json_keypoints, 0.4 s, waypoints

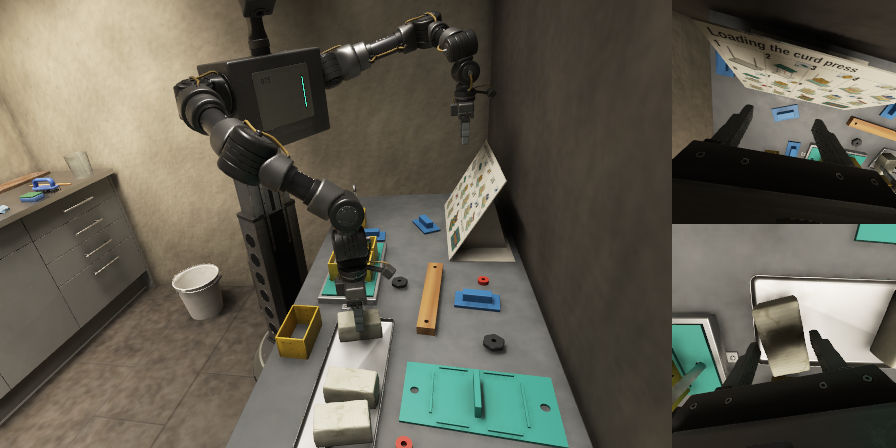R 581 -249 858, 0 0 -100, 70 -71 0, 69. L 508 430 1118, 1 0 -100, 52 -85 0, 82. Base. Camera 1117 -777 1486, -66 61 -44, 72 68 -13
{"right": {"points": [581.6, -249.2, 977.8, 550.2, -217.6, 857.8, 612.6, -280.7, 857.7]}, "left": {"points": [507.2, 429.5, 1238.5, 534.7, 386.2, 1118.5, 481.2, 473.4, 1118.4]}, "base": [0.0, 0.0, 0.000]}

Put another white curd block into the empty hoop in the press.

{"right": {"points": [581.3, -248.7, 977.9, 552.4, -219.6, 857.7, 610.7, -278.4, 858.0]}, "left": {"points": [507.2, 429.7, 1238.4, 534.7, 386.4, 1118.5, 481.2, 473.6, 1118.4]}}
